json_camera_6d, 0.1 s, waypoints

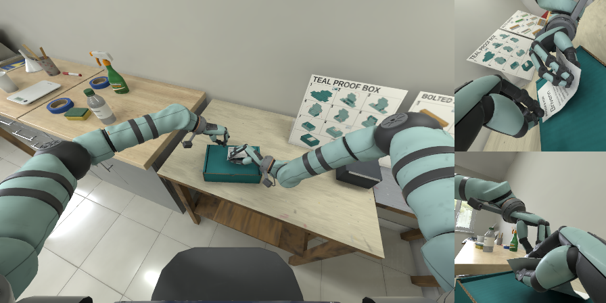R 15 21 606, -87 22 43, -26 -96 -3, 0, tips 13 30 104, 17 40 104, 4 40 105. L -16 -30 641, 24 56 79, -95 31 6, 0, tips 12 -40 100, 21 -41 104, 3 -42 105. Base. Head 0 48. Camera 593, 0 -62 -78
{"right": {"position": [0.015, 0.021, 0.606], "rotation": [-0.410, 0.140, -0.901, -0.261, -0.965, -0.031], "gripper": 0.000, "thumb": [0.013, 0.030, 0.104], "index": [0.017, 0.040, 0.104], "middle": [0.004, 0.040, 0.105]}, "left": {"position": [-0.016, -0.030, 0.641], "rotation": [0.213, 0.765, -0.608, -0.947, 0.314, 0.064], "gripper": 0.000, "thumb": [0.012, -0.040, 0.100], "index": [0.021, -0.041, 0.104], "middle": [0.003, -0.042, 0.105]}, "base": [0.000, 0.000, 0.000], "head": [0.001, 0.836]}

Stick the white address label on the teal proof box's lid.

{"right": {"position": [0.015, 0.023, 0.605], "rotation": [-0.409, 0.140, -0.902, -0.250, -0.968, -0.036], "gripper": 0.001, "thumb": [0.014, 0.036, 0.102], "index": [0.017, 0.036, 0.103], "middle": [0.004, 0.038, 0.104]}, "left": {"position": [-0.002, -0.025, 0.645], "rotation": [0.215, 0.765, -0.608, -0.946, 0.318, 0.065], "gripper": 0.000, "thumb": [0.008, -0.035, 0.102], "index": [0.020, -0.041, 0.104], "middle": [0.004, -0.041, 0.104]}, "base": [0.000, 0.000, 0.000], "head": [0.004, 0.836]}
